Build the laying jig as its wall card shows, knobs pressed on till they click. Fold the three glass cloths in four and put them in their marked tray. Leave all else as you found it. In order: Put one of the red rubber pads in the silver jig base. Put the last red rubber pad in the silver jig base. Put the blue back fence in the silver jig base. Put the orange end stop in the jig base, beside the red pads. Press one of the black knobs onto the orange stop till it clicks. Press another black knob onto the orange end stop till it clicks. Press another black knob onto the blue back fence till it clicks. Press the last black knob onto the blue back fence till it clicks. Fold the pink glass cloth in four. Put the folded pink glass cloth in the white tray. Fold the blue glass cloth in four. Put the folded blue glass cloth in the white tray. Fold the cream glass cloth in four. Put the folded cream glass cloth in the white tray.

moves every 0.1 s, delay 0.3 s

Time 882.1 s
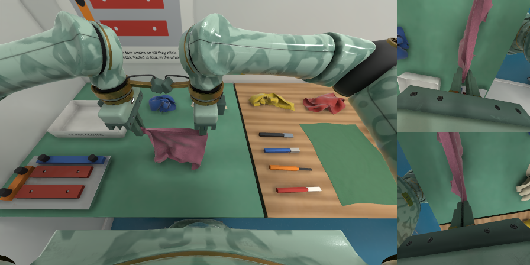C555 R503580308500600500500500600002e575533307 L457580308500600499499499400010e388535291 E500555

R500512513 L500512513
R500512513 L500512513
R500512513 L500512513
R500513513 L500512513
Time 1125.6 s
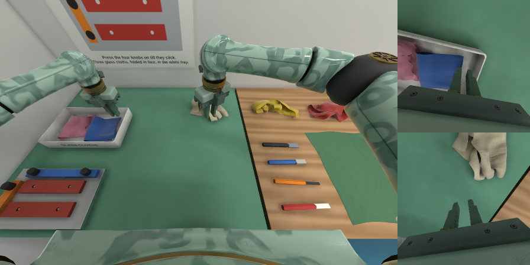C555 R511595339500600500582500557022e576538307 L407609352500600500600500500012e382548284 E500555

L504480496
L504481495
L504480495
L503481496
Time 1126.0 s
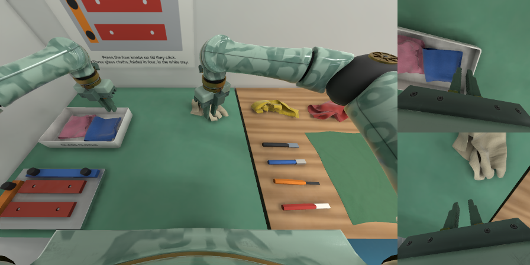C555 R511595339500600500582500557022e576538307 L409601351500600500600500500012e381544284 E500555

L503484497
L502488498
L501494498
hold
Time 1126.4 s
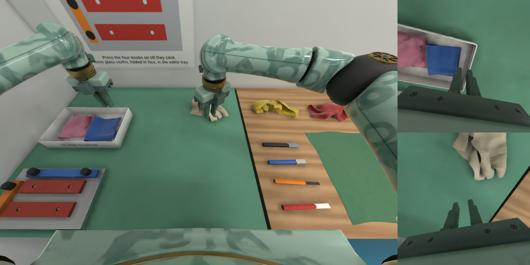C555 R511595339500600500582500557022e576538307 L410593349500600500600500500012e380540283 E500555

hold
hold
R502498499500498500518 L507498500501500500540
R505497498501497501500 L515498500501500500540
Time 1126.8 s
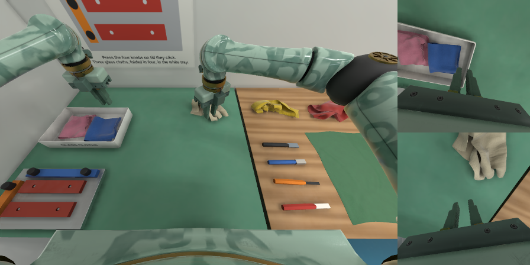C555 R511595339500600500582500557022e576538307 L411590349500600500600500500012e380539283 E500555

R509496497502495502500 L524497500502500500534
R512496496502494502500 L530497500502500500500
R513496496502493502500 L533497500502500500500
R512496496502493502500 L533497500502500500500
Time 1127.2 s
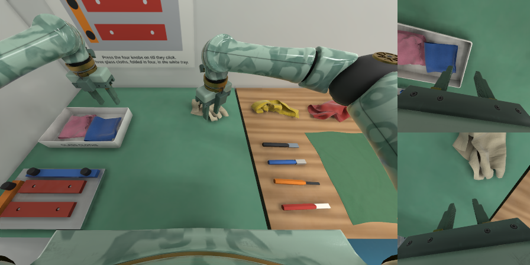C555 R512595338499600501580500560040e577538307 L415589349500600501600500500055e381539284 E500555

R512496496502493503500 L534498500503500500500
R512495496501493503500 L533499501
R513495496501493502500 L533501503502500500500
R512495496502494502500 L532502504503500500500
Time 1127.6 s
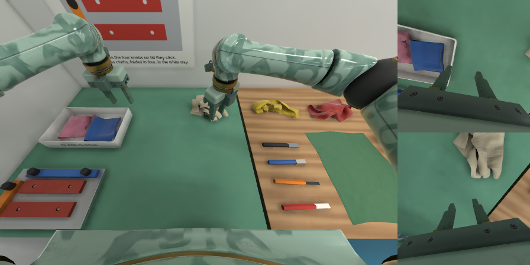C555 R517593337495600504574501567040e585538305 L428588349500600504600500500055e385538288 E500555

R512496496502494502500 L531505505
R512496495502493502500 L531507507502500499500
R512496496502493502500 L531508508503500499500
R512495496502493502500 L531509508503500500500
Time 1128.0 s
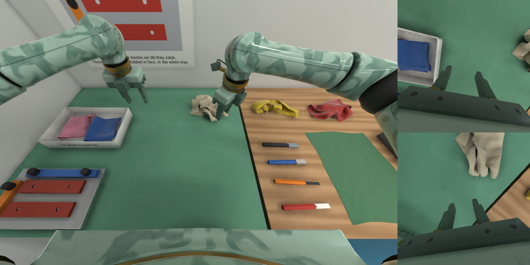C555 R522591335491599506567502574040e592539302 L442589350500600508600500500055e391538293 E500555

R512495496501493502500 L531509508503500500500
R512496496501493503500 L531508509503500500500
R512496496502493503500 L530508509503500500500
R513496496502494502500 L531509509
